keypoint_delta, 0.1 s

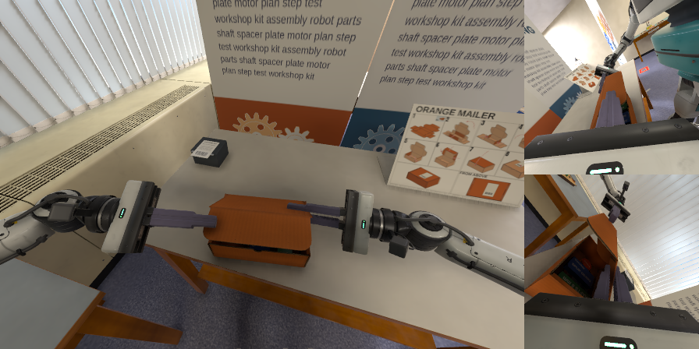R 74 365 249, -94 17 30, 7 -75 65, 9. L -105 315 188, 99 17 2, -5 38 -92, 0. Base. Head 0 44. Camera 1312, 0 69 72, 100 0 0

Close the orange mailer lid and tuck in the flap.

R494506494498483508498495496 L502542488500502498500498506 B500500500
